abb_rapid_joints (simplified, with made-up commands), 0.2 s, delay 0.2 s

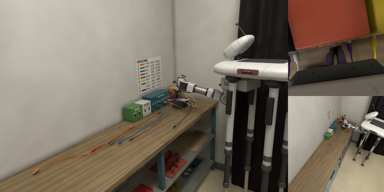R joints -30 103 94 79 99 79 -68, 911 -81 63, 39 11 -91, 28 -96 0, 14. Torso joints 558. Base. Camera -655 1452 668, 79 -56 -26, -59 -80 -7
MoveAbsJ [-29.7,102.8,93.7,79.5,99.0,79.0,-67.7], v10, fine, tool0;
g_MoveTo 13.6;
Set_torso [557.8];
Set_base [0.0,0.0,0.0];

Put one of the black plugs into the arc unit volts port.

MoveAbsJ [-29.9,102.7,93.7,79.5,99.3,78.6,-67.8], v10, fine, tool0;
g_MoveTo 0.0;
Set_base [0.2,0.0,0.0];
